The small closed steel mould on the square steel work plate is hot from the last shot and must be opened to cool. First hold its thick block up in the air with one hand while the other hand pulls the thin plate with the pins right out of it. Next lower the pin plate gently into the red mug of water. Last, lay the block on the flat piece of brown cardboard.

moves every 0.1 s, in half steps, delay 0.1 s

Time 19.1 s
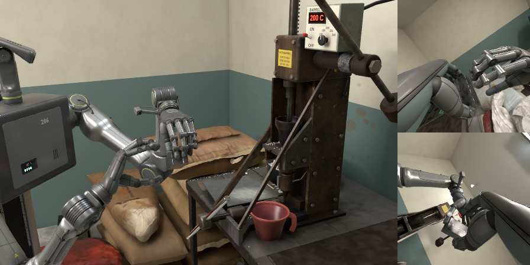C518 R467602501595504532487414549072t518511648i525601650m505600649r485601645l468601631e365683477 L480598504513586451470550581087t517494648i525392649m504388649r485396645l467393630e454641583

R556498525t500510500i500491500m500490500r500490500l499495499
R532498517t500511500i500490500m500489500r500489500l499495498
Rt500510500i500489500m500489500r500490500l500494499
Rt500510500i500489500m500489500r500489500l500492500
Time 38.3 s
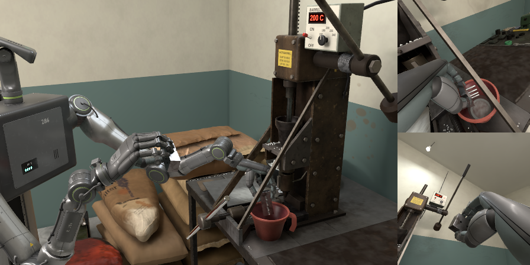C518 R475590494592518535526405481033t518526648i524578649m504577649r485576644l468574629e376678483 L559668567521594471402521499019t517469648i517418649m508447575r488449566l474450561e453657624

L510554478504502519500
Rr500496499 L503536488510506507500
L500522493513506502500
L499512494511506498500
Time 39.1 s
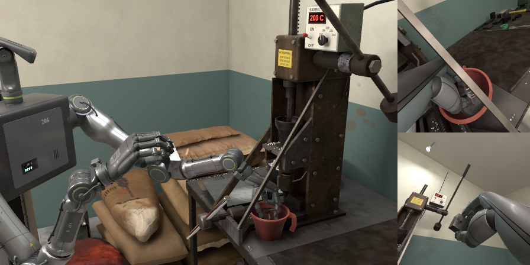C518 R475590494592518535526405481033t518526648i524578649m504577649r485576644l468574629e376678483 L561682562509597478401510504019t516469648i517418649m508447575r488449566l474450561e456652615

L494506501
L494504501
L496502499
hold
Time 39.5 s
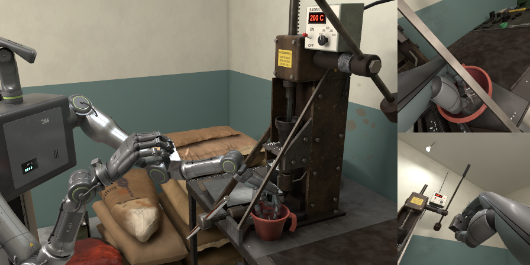C518 R475590494592518535526405481033t518526648i524578649m504577649r485576644l468574629e376678483 L561684563509597478401510504019t516469648i517418649m508447575r488449566l474450561e455653615

hold
L497496501
hold
hold
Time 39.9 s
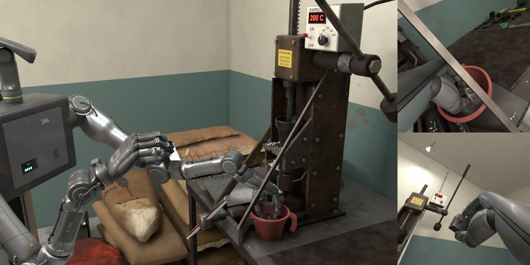C518 R475590494592518535526405481033t518526648i524578649m504577649r485576644l468574629e376678483 L561684562509597478401510504019t517469648i517418649m508447575r488449566l474450561e455653615

hold
hold
hold
hold
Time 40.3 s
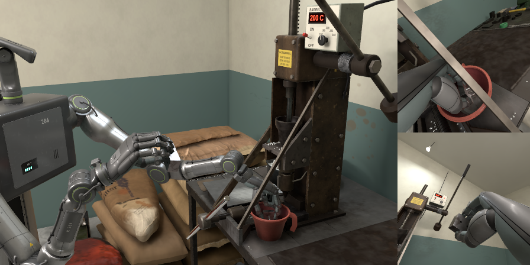C518 R475590494592518535526405481033t518526648i524578649m504577649r485576644l468574629e376678483 L561684562509597478401510504019t517469648i517418649m508447575r488449566l474450561e455653615

L497498501
L497502501
L496504499
L496506499
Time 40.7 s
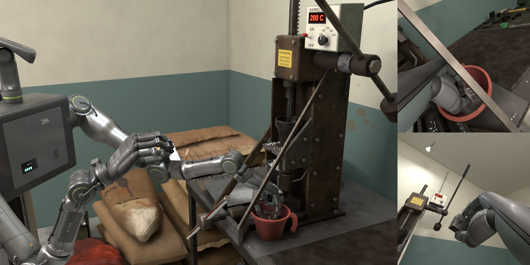C518 R475590494592518535526405481033t518526648i524578649m504577649r485576644l468574629e376678483 L562684563509597478401510504018t517469648i517418649m508447575r488449566l474450561e455653615

R496494499 L497496501
L497496501
hold
hold
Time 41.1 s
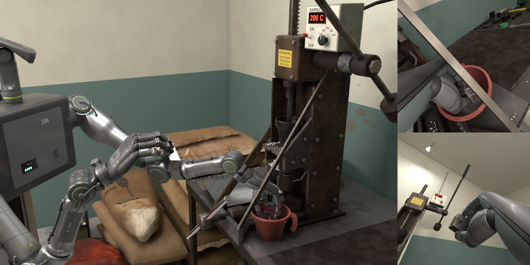C518 R475590494592518535526405481033t518526648i524578649m504577649r485576644l468574629e376678483 L562684562509597478401510504018t517469648i517418649m508447575r488449566l474450561e456653615

hold
hold
Lt503472491i505530490
Lt501495499i501505499
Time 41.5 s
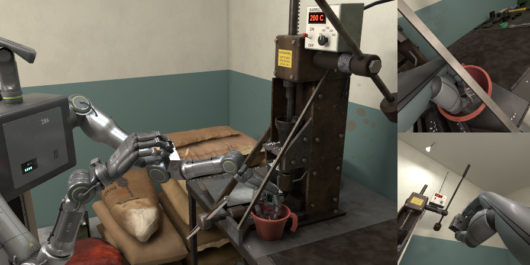C518 R475590494592518535526405481033t518526648i524578649m504577649r485576644l468574629e376678483 L562684563509597478401510504019t517469648i517418649m508447575r488449566l474450561e456653615

Lt500501500i500499500
hold
Lt500501500i500501500
L496496499i500501500
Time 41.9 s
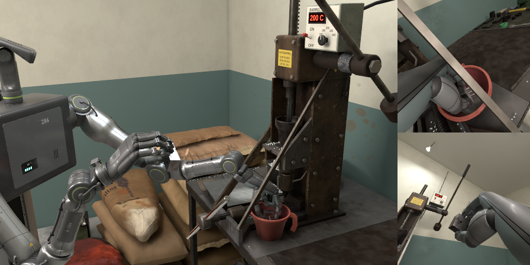C518 R475590494592518535526405481033t518526648i524578649m504577649r485576644l468574629e376678483 L562684563509597478401510504022t517471648i517415650m508447575r488449566l474450561e456653615

Lt500504500i500498500
Lt501508500i501494499m500501505r500501502l500500503
Lt501509500i501491499m500501507r500503507l501502506
Lt501505500m500499508r500502505l502504505
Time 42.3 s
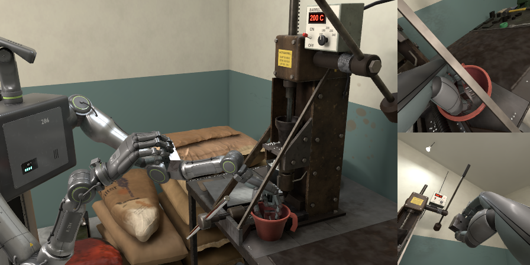C518 R475590494592518535526405481033t518526648i524578649m504577649r485576644l468574629e376678483 L561684562509597478401510504029t517476648i517411649m508448578r488449568l473450562e455653615

Li500499500m500500507r500503505l501502505
Li500503500m500501506r500502504l500500503
L497492501500498500500l500500503
L494482501496496499500r500500503
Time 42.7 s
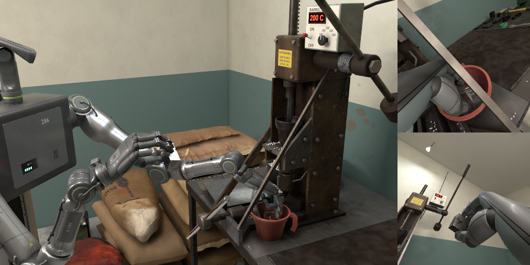C518 R475590494592518535526405481033t518526648i524578649m504577649r485576644l468574629e376678483 L561684562509597478401510504033t518479648i518408649m508448587r488453575l474453568e455653615

R501500503497498501500 L493468503491494499500m500500501l501500502
R508516510495494504500 L490452508486490500500r500499502l501500501
R517538521489486509500 L488438514486490496500
R528564533485478516500 L483426522492494487500r500499501
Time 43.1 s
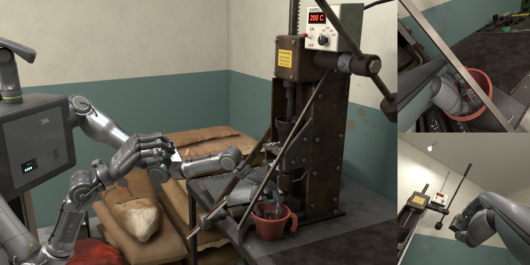C518 R476592495591520536528405483033t518526648i524578649m504577649r485577644l468574629e376678483 L561679563510596473401510499033t518479648i518409649m508449588r488453578l475453570e455653616

R536582540481472521500 L477420528501500477500
R540590545480468523500 L471412533508504467500
R536590548478466522500 L467408538511506462500
R528586548479464517500 L466404540512508460500
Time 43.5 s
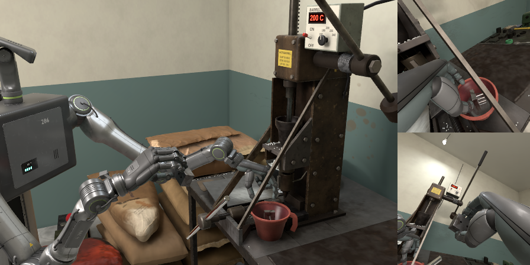C518 R483608503581535547541409498033t518527648i524578649m504577649r485577645l468574629e376678483 L558665568525593473403525499033t518479648i518409649m508449588r488452578l475453571e453657623

R519582548481462514500 L464406536511512462500
R510578547483458511500 L452408526504514469500
R501572546486456507500 L437422511494518480500
R493566543489456502500 L422444491482520495500
